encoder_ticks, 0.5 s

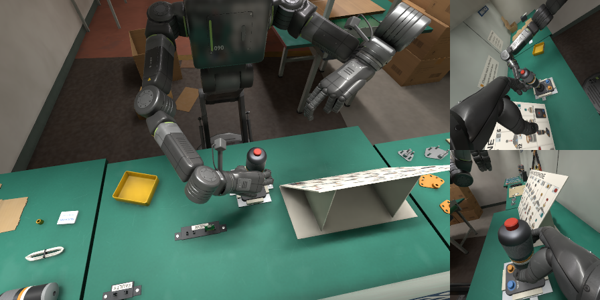R joints 71 12 -64 41 116 -82 -28, 519 2 141, -64 31 -71, 44 90 0, 61, tips 15 9 125, 24 85 125, 6 86 125, -10 42 58, -21 41 52. L joints 70 41 -33 97 94 -100 -24, 460 193 321, 0 0 -100, -27 96 0, 75, tips 15 -2 124, 23 -92 125, 6 -92 125, -10 -40 66, -22 -39 59. Torso joints 315. Base. Camera 854 -130 734, -59 7 -81, 16 99 -2
2852,2182,1321,2519,3371,1113,1731,61,15,9,125,24,85,125,6,86,125,-10,42,58,-21,41,52,2840,2515,1675,3147,3114,913,1773,75,15,-2,124,23,-92,125,6,-92,125,-10,-40,66,-22,-39,59,315,0,0,2048

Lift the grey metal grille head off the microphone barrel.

2891,2192,1310,2535,3329,1129,1722,79,15,0,125,24,94,125,6,94,125,-10,40,65,-21,39,59,2840,2515,1675,3146,3114,913,1773,76,15,-1,124,23,-92,125,6,-92,125,-10,-40,66,-21,-39,59,315,0,0,2048
